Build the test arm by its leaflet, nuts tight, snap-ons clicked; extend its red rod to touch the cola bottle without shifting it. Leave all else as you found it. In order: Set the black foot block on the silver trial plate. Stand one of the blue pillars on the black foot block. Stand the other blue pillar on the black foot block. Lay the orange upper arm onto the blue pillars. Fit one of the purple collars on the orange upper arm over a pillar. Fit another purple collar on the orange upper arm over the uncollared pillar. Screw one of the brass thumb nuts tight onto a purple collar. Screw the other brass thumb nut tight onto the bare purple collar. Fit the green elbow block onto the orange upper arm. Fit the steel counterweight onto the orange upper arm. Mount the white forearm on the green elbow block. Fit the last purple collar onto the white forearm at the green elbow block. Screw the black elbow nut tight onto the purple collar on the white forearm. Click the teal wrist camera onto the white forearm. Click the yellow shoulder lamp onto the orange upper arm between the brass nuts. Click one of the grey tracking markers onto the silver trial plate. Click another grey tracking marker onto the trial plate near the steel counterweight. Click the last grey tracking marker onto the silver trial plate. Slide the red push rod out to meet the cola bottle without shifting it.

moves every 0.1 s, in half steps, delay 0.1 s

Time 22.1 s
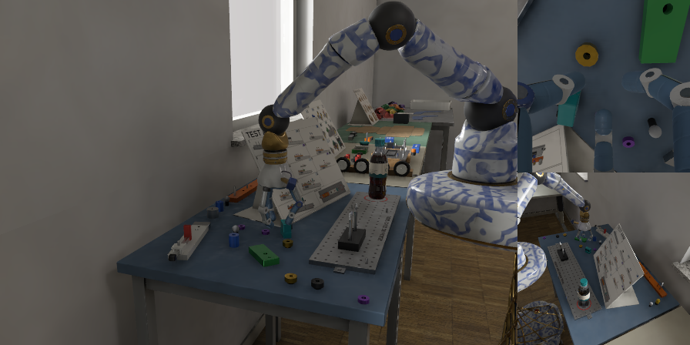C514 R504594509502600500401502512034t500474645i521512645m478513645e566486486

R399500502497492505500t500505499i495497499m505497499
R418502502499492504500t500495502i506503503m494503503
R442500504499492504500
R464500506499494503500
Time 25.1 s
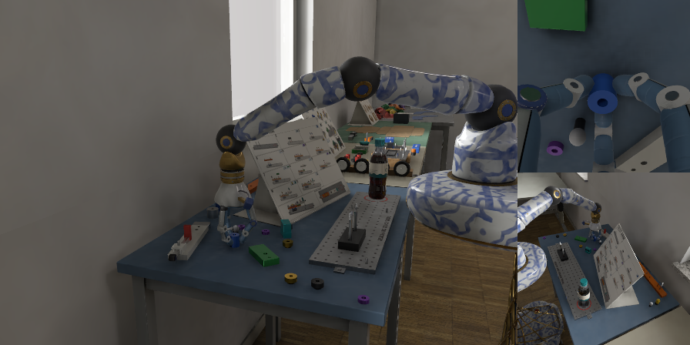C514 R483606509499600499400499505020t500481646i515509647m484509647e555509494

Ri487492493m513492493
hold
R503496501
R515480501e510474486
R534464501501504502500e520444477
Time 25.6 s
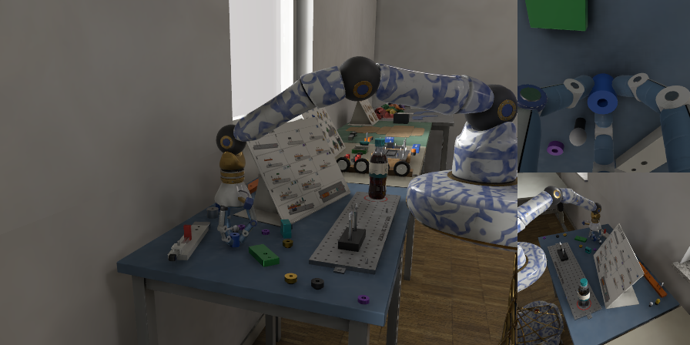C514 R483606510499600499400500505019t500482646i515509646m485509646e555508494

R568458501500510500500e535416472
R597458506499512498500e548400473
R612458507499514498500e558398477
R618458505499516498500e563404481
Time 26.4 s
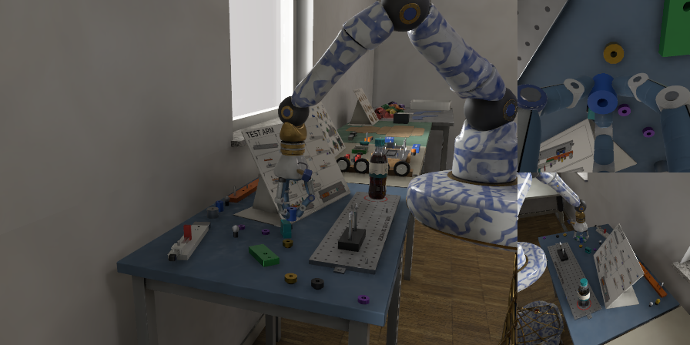C514 R523589511498600499402498522019t500482646i515509646m485509646e578470486

R618458507501514496500
R614460506501514496500
R598466503501514496500e577454510
R577476504501510496500e562468509
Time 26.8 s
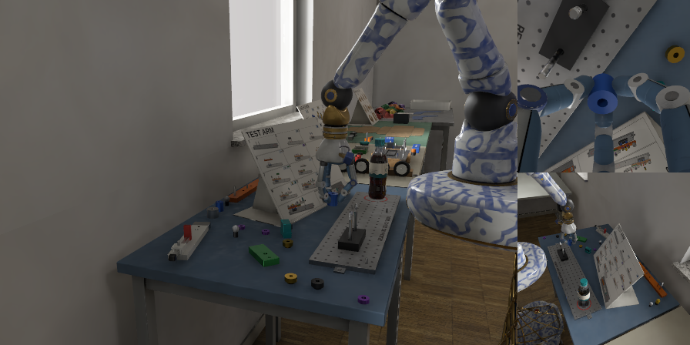C514 R548580512498600499405499532019t500482646i515509646m485509646e597455490

R549494503501506497500t500511495m512491493e532486506
R524510503
R509510501
hold
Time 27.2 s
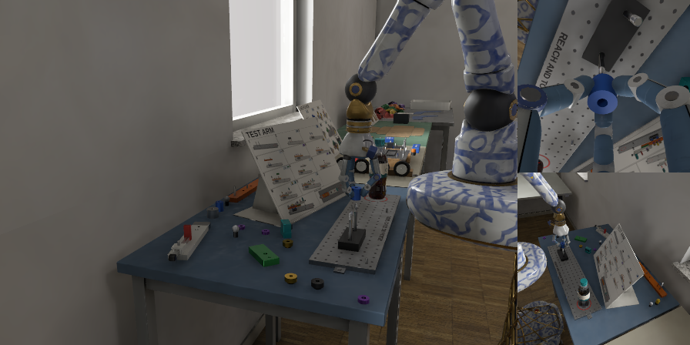C514 R560578513499600499407499537019t500482646i515509646m485509646e605451492

R500500500499500498500
hold
hold
hold
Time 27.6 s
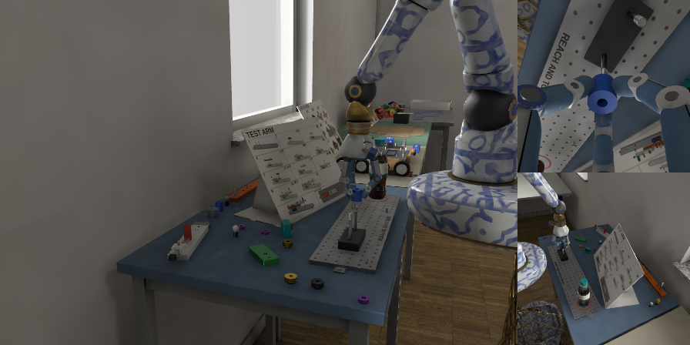C514 R561579513500600499407500537019t500482646i515509646m485509646e604451491

R499502498
R497506497497500499500
R497506497i488491493
R500506500
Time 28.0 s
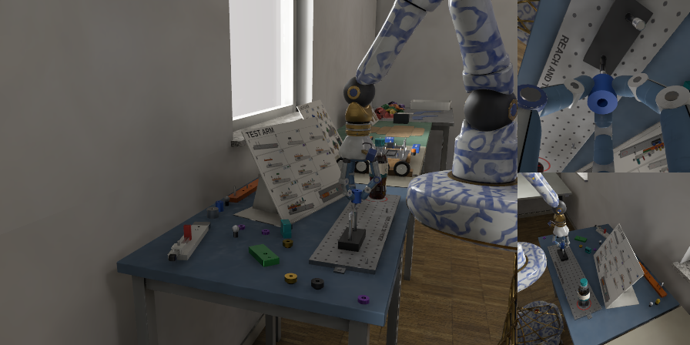C514 R560580512500600498407501537019t500482646i515509646m485509646e603452491

R502506499
R500506500
R501506502
R501508502
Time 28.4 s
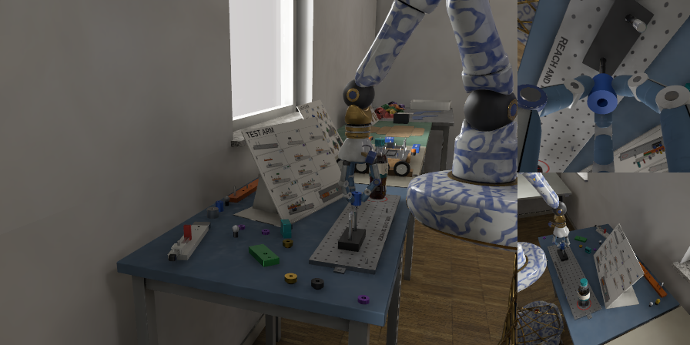C514 R560581512500600498407501537019t500482646i515508646m485509646e602452491

R500508500
R499506498
R500502500
hold
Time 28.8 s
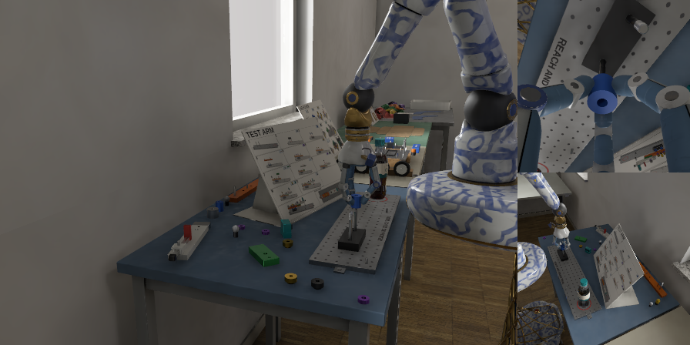C514 R560582512500600498407501537019t500482646i515508646m485509646e600453491

hold
hold
R500522500
R500546500
R498554501
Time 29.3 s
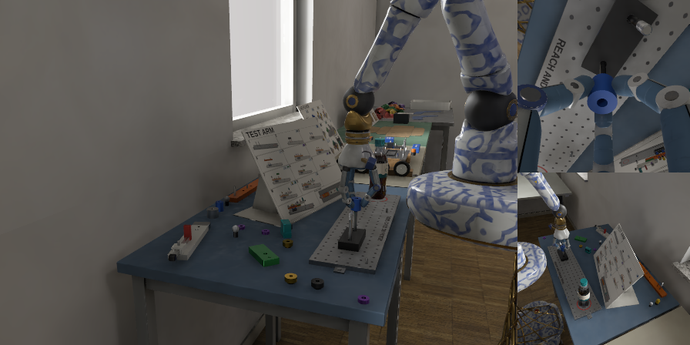C514 R560586512500600498407501537019t500482646i515508646m485509646e598454491

R500552500
R502542499m511491494
R503530501
R501518502
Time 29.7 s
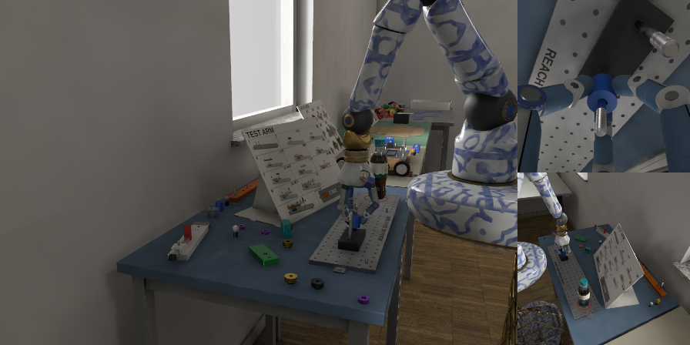C514 R560596512500600498407501537019t500482646i515508646m485508646e588460493

R500512500
hold
hold
hold
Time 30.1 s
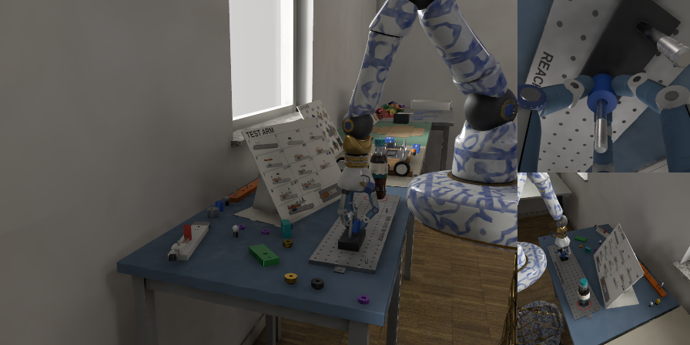C514 R560599512500600497407501537019t500482646i515508646m484508646e585461494

Rt500509496i491493495m509493495
Rt500503499i497498499m503498499
Rt500499500i501500500m499500500
Rt500499500i501501500m499501500
Rt500498500i501501500m498501500
Rt500498500i502501500m498501500
Rt500494500i506503500m495503500
Rt500493500i507504500m494504500
hold
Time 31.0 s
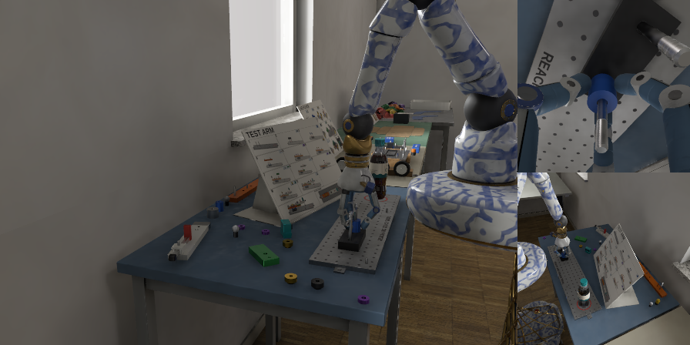C514 R560599512500600497407501537030t500476647i520511647m480511647e585461494

hold
Rm498501500
hold
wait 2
R498494501
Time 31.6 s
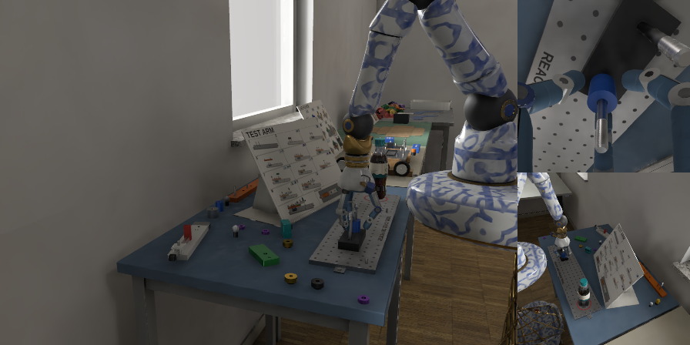C514 R560599512500600497407501537040t500472647i524513647m476514647e585461494

R498470501
R500444500e550472473
R502428499e564466477
R500426500
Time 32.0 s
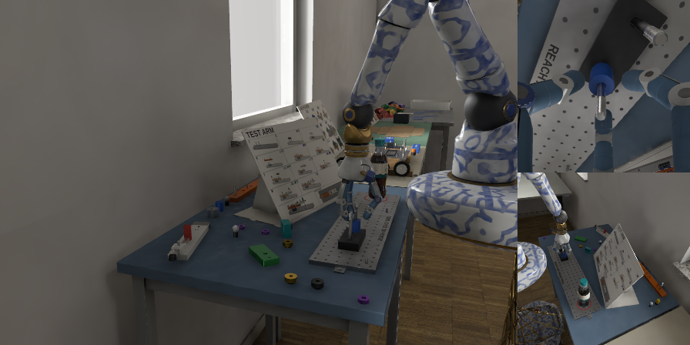C514 R560590512500600497407501537040t500472647i524513647m476514647e591458492

R501446502
R500470500
R500486500
hold
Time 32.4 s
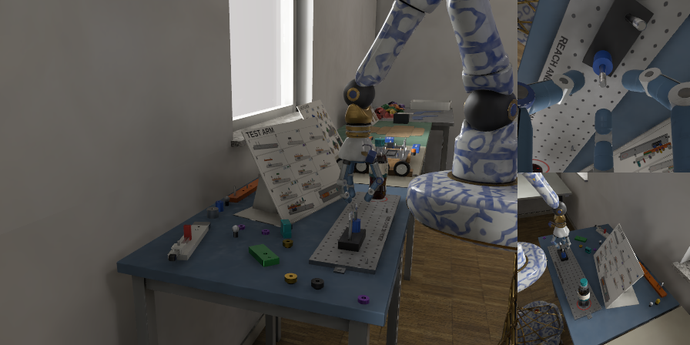C514 R560580512500600497407501537040t500472647i524513647m476514647e602452491

R500500500
hold
hold
hold
B503498500
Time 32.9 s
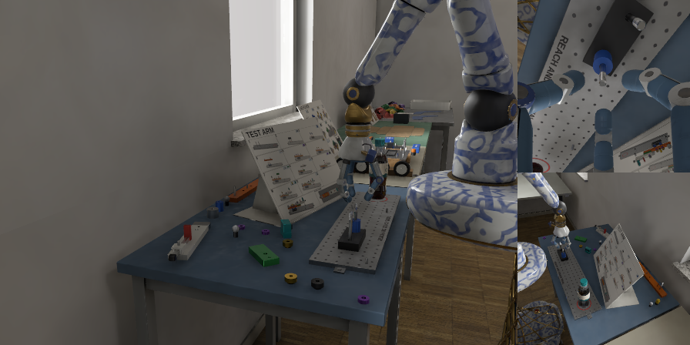C514 R560580512500600498407501537040t500472647i524513647m476514647e603452491

B510493500
B519486499
B527479499
B533474499
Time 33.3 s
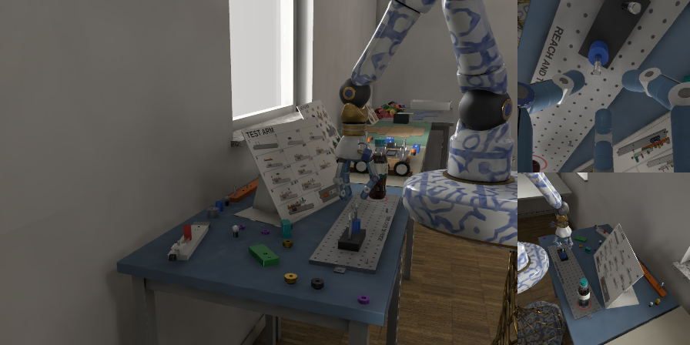C514 R556580519500600498407501537040t500472647i524513647m476514647e598452499

B537472499
B539471499
B537472499
B531476499
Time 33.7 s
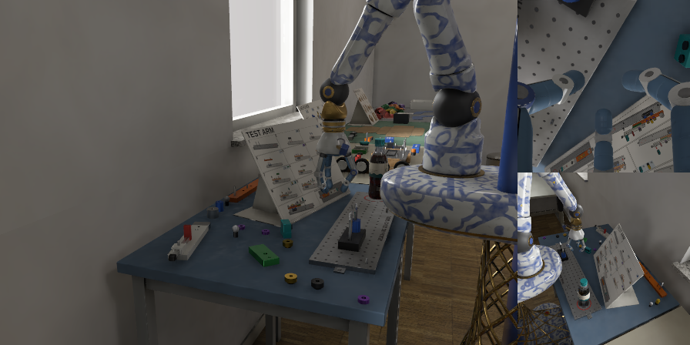C514 R546580537500600498407501538040t500472647i524513647m476514647e587452517

B524482499
B515489500
hold
hold
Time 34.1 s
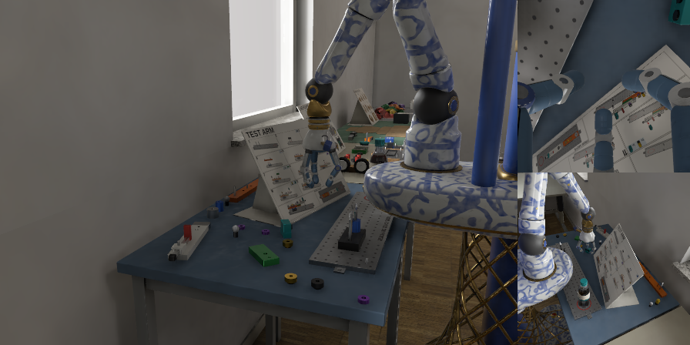C514 R540580547501600497407501538040t500472647i524513647m476514647e583452525

hold
hold
hold
hold
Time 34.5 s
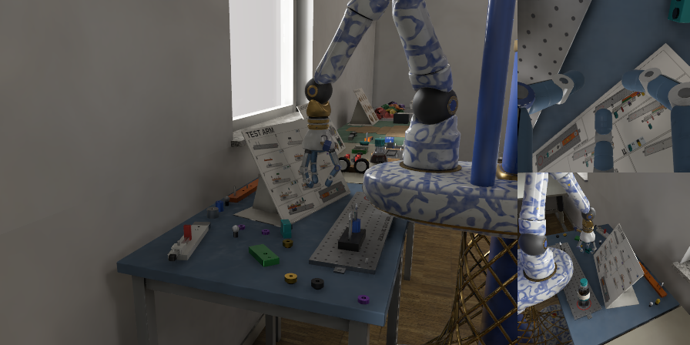C514 R540580546500600498407501538040t500472647i524513647m476514647e583452525

R491474510
R477444520499500498500
R465418527499500496500
R457402534501500496500
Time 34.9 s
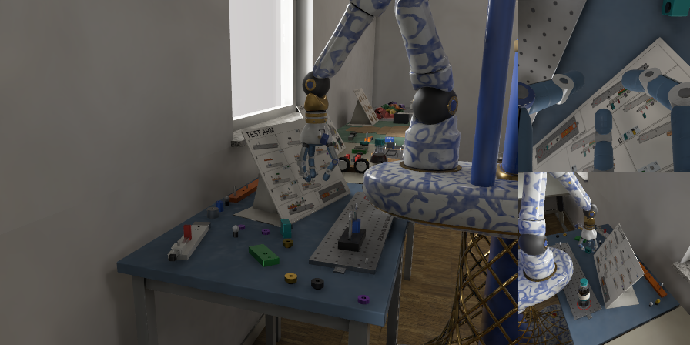C514 R538574548501600497407502538040t500472647i524513647m476514647e586450526

R449398543501500496500
R439400550501500496500
R425414559e456518496
R417432566
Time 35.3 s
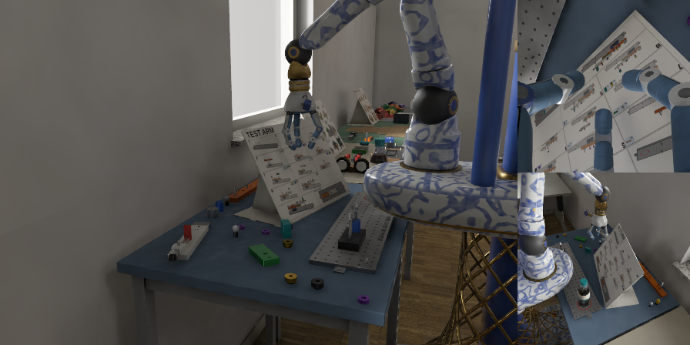C514 R527552557503600497407504538040t500472647i524514647m476514647e589448530

R407450569502500499500
R401464576503500501500
R399476576501500504500
R399486576502500506500
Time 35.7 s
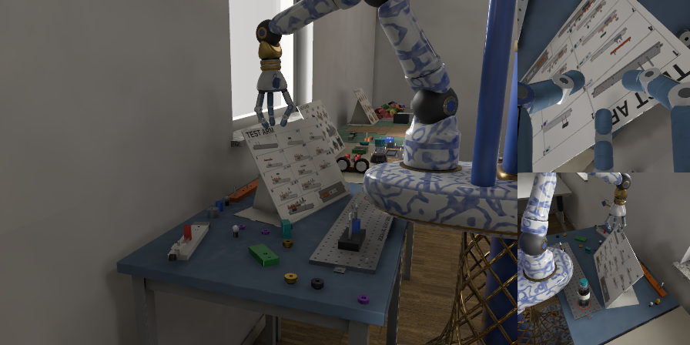C514 R505539575504600499408504538040t500472647i524514647m476514647e566460534

R397506571502500506500e411576549
R399534557502498506500e414586552
R412572532
R434600510
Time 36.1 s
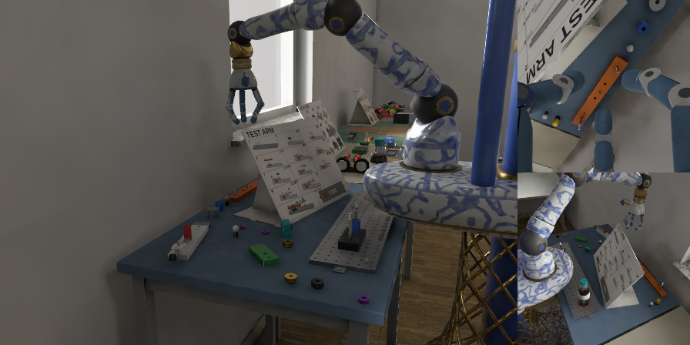C514 R484543588502600500407502538040t500472647i524514647m476514647e548478544

R453614491
R465622478499500504500
R470624474
R472620474501500504500e471560484
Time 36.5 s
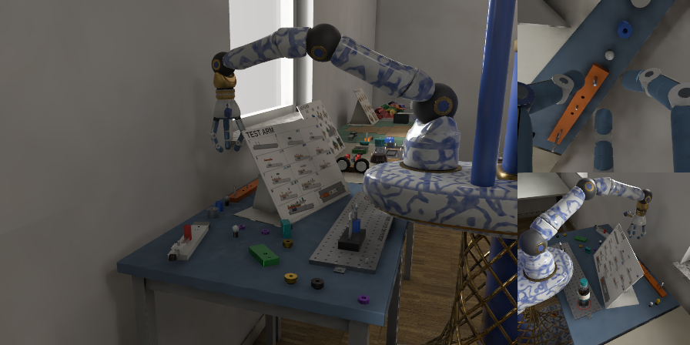C514 R474565587502600499408502538040t500472647i524514647m476514647e542488545

R476608474e476558485
R480590477e481552494
R485566486e487540500
R491546492e494526500
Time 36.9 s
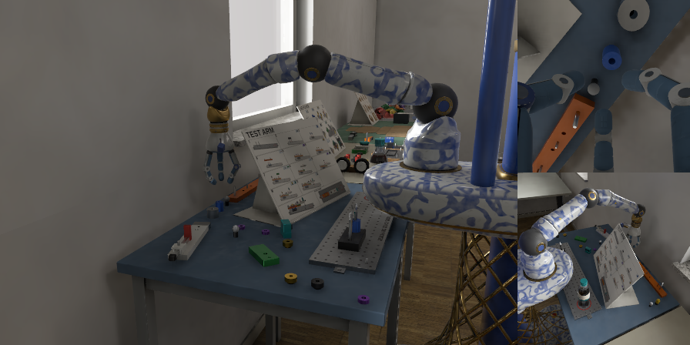C514 R469588581501600500408501538040t500472647i524514647m476514647e537501544

R496522495e497512497
hold
R500500500
hold
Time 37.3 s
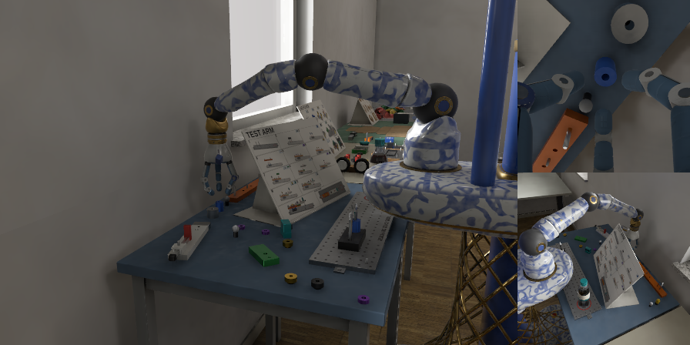C514 R468594580500600500408500538040t500472647i524514647m476514647e535505543

R500504500
R498522501
R496542501
R496548501499500503500
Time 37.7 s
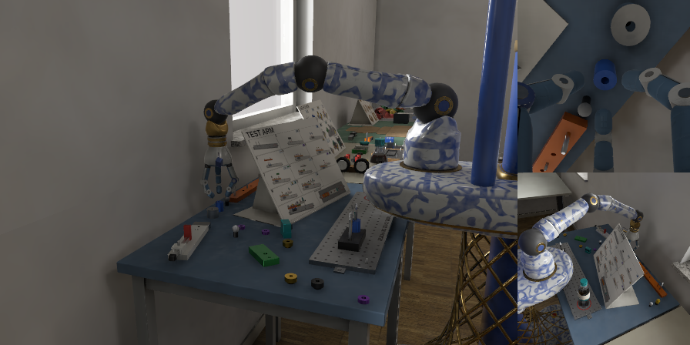C514 R467599580500600500408500538040t500472647i524514647m476514647e535509544

R500540500
R502528499
R500518500
R500510500
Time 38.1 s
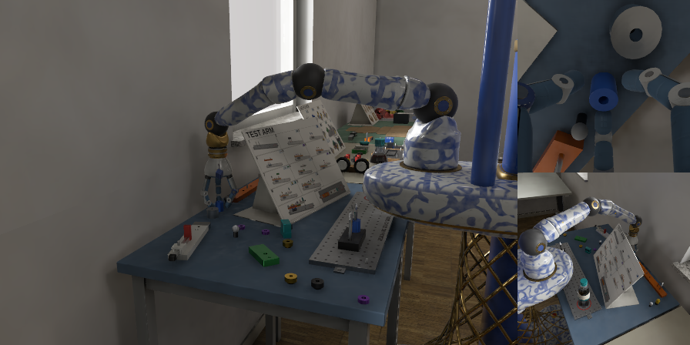C514 R467605580499600499408499538040t500472647i524514647m476514647e534511545

hold
hold
hold
Rt500505500i495498500m505498500
hold
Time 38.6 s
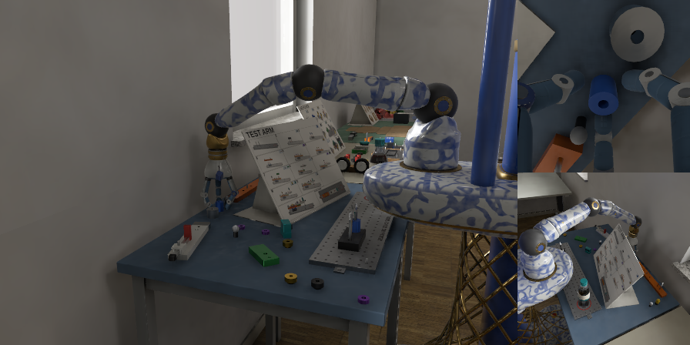C514 R467606580499600499408499538038t500473647i523513647m476514647e534512545

Rt500505500i495498500m504498500
Rt500505500i495497500m504497500
Rt500505500i495497500m504497500
Rt500505500i495497500m504497500
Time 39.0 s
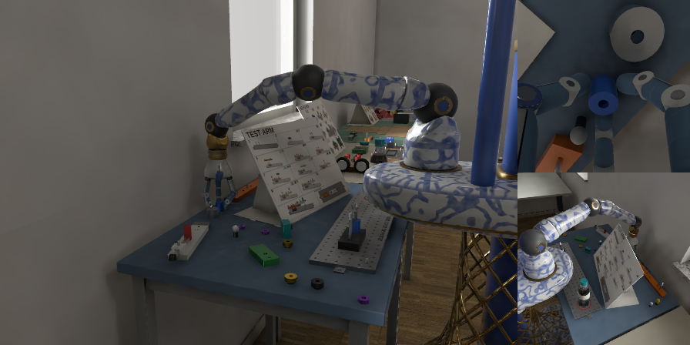C514 R467606580499600499408499538027t500479647i518511647m481511647e534512545

Rt500505500i495497500m505497500
Rt500502499i497498499m503499499
Rt500506497i492495496m508496496
Rt500510495i487492492m513493493
Rt500511494i486492491m514492492
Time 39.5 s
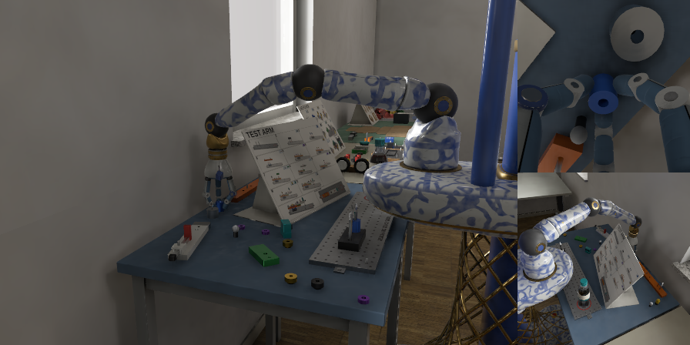C514 R467606580499600499408499538020t500482647i515509647m484510647e534512545

Rt500511495i487492492m513492493
hold
Ri488492493
hold
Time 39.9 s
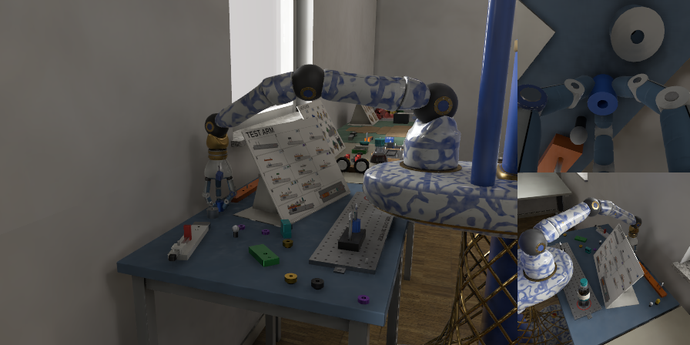C514 R467606580499600499408499538019t500482646i514509646m484509646e534512545

R502488493
R506466479501500497500
R515450451501500496500
R524446420500500494500
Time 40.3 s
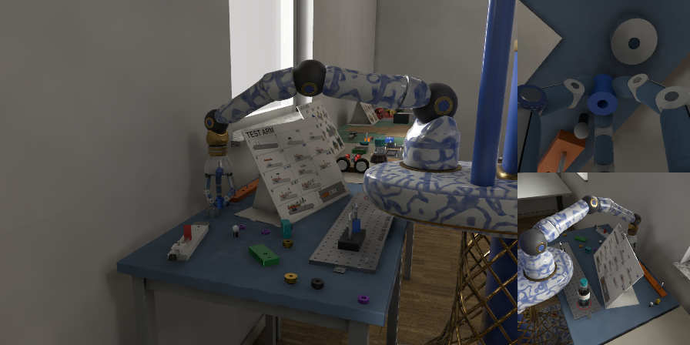C514 R468602577500600500408500538019t500482646i514509646m484509646e534509543

R534444400499500492500
R542444393501500491500e533440417
R555450395e543436416
R570458400e553432421
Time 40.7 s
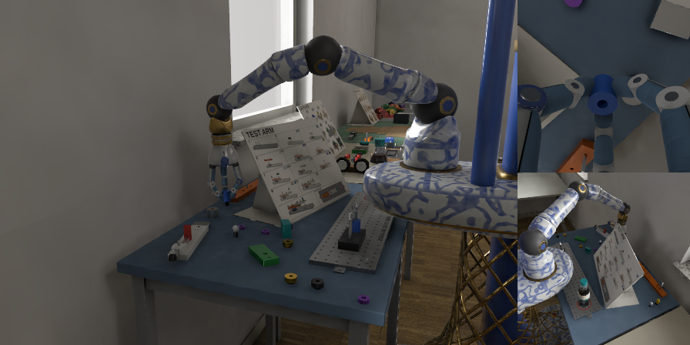C514 R476590555504600500407504538019t500482646i514509646m484509646e540495527

R586468412
R600480422
R608488427500500500500
R612490431501500502500
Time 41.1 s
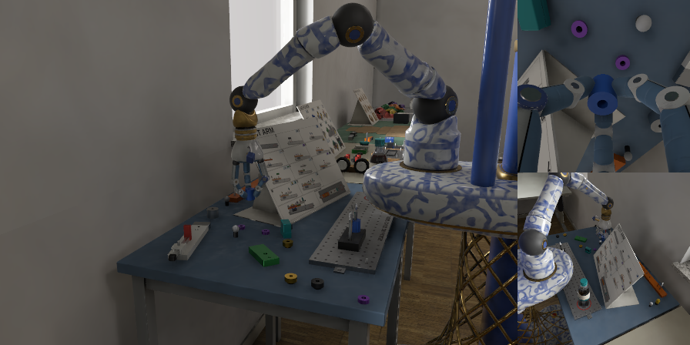C514 R496584536504600500407504538019t500482646i514509646m484509646e554479512

R612488432501500502500e587440464
R610484431e589446470
R607482428500500500500e590450480
R607482428i489491493m512492493e593454488
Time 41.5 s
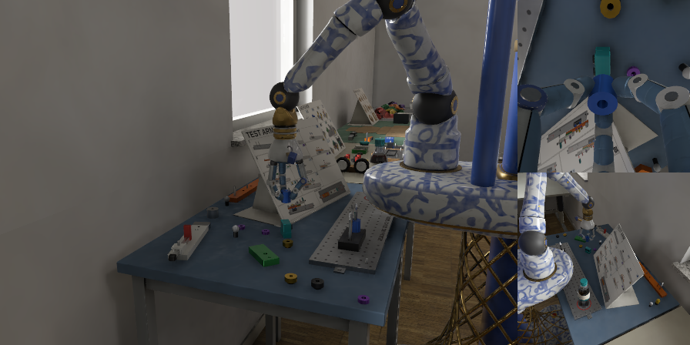C514 R520582520501600500407501537019t500482646i514509646m484509646e574465505

R608482427
R606480426500502500500
R596482434
R583486445
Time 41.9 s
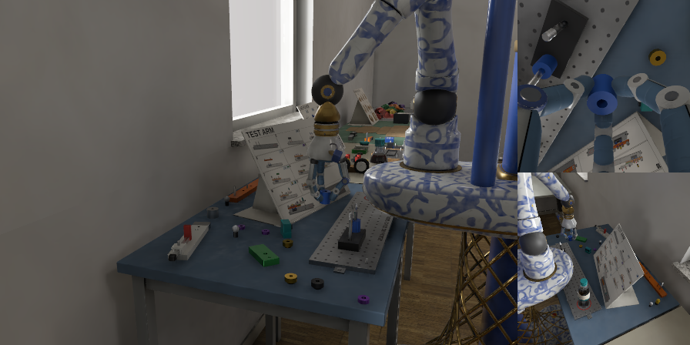C514 R543578505500600500407500538019t500482646i515508646m484509646e595455504

R558496459
R534510476
R515514489
hold
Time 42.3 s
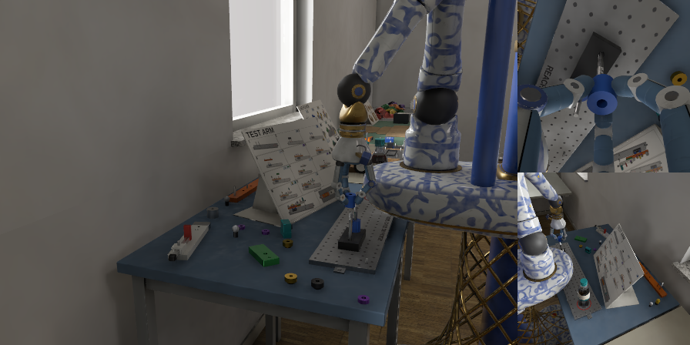C514 R554578497500600500407500538019t500482646i515508646m484509646e604452506

R500500500
hold
R500500500
R500502500
R501504502497498499500
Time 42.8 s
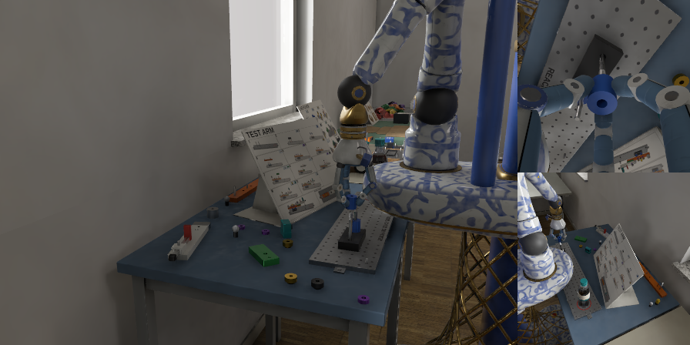C514 R554579497501600500407501538019t500482646i515508646m484509646e604452505

R501506502
R500506500497500499500
R502506499
R500506500
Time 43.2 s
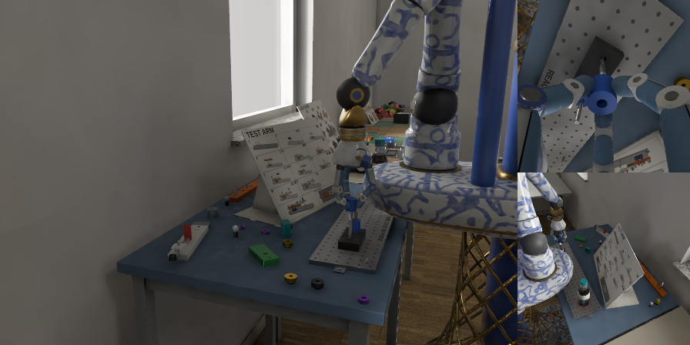C514 R554580497502600498407502537019t500482646i515508646m484509646e602453505

R501508502i489492494m511491494
R501508502
R500506500e500506487
R500506500e500506487
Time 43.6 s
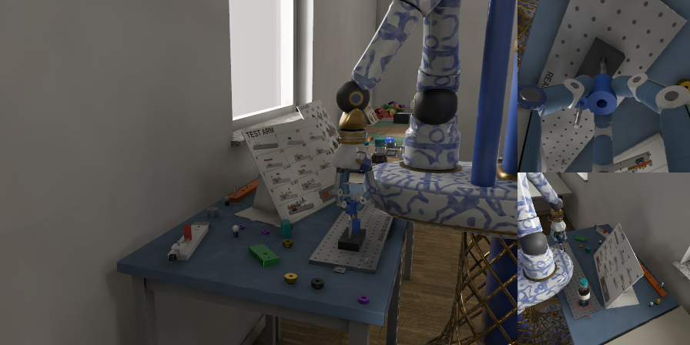C514 R554582497502600498407502537019t500482646i515508646m484508646e601454503

Re498504494
R500502500
R500500500
hold
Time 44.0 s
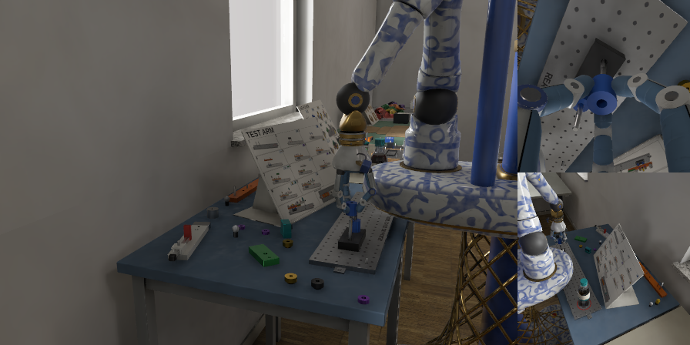C514 R554583497502600498407502537019t500482646i515508646m484508646e601454502

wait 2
R500522500
R500546500
R500556500
R501552502
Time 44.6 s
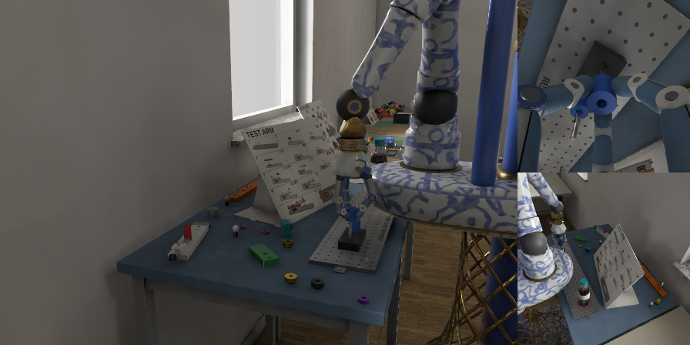C514 R554588496502600498407502537019t500482646i514508646m484508646e597457500

R501540502
R501530502
R500520500
R500512500
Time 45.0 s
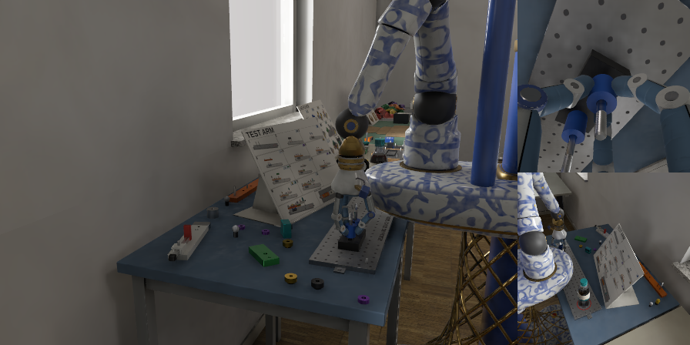C514 R554597497502600498407502537019t500482646i514508646m484508646e589462496

hold
R500502500
R500500500t500512494i490491494
hold
